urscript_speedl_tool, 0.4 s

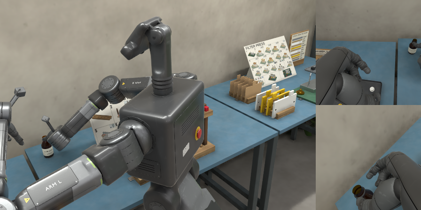R -546 788 1271, -77 50 39, 45 0 89, 26, tips 15 18 124, 15 75 126, 6 44 74, -10 40 66, -22 39 59. L -502 563 889, 19 91 38, 89 0 -46, 26, tips 15 -18 124, 15 -75 126, 6 -43 74, -10 -41 66, -22 -39 59. Base. Camera 910, -2 45 89, 100 4 0

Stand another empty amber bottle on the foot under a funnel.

speedl(in_tool([0.003, -0.002, 0.063, 0.00, 0.00, 0.00]), a=5) # right
rq_move(187) # right
set_thumb([0.000, 0.000, 0.000]) # right
set_index([0.000, 0.000, 0.000]) # right
set_middle([0.000, 0.000, 0.000]) # right
set_ring([0.000, 0.000, 0.000]) # right
set_little([0.000, 0.000, 0.000]) # right
speedl(in_tool([-0.001, -0.001, 0.000, 0.00, 0.00, 0.00]), a=5) # left
rq_move(186) # left
set_thumb([0.000, 0.000, 0.000]) # left
set_index([0.000, 0.000, 0.000]) # left
set_middle([0.000, 0.000, 0.000]) # left
set_ring([0.000, 0.000, 0.000]) # left
set_little([0.000, 0.000, 0.000]) # left
set_base([0.000, 0.000, 0.000])
